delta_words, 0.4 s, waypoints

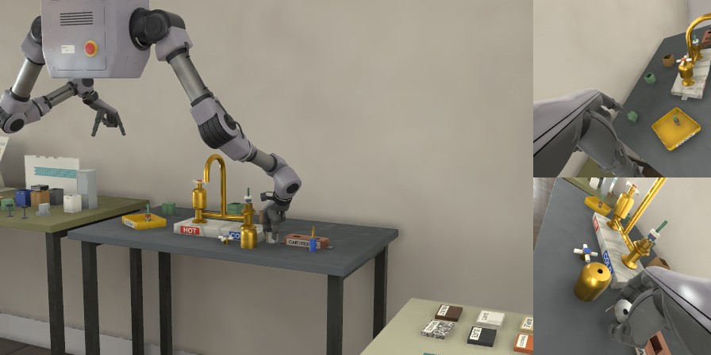R 16 516 2246, 0 100 0, -37 0 93, 33, tips 15 22 124, 22 69 125, 5 71 125, -12 43 56, -28 40 51. L -614 203 2626, 0 100 0, -85 0 -53, 71, tips 15 12 123, 26 -105 125, 5 -44 74, -11 -40 66, -27 -38 59. Base. Camera 561, 0 14 99, 100 0 0

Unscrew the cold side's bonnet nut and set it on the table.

R down 19 near 1 tipaway 0 close 15t504528492i499486496m500485494r500499501l500499501 L right 0 tipaway 0t500501500i500500500m500500500r500500500l500500500 B500500500
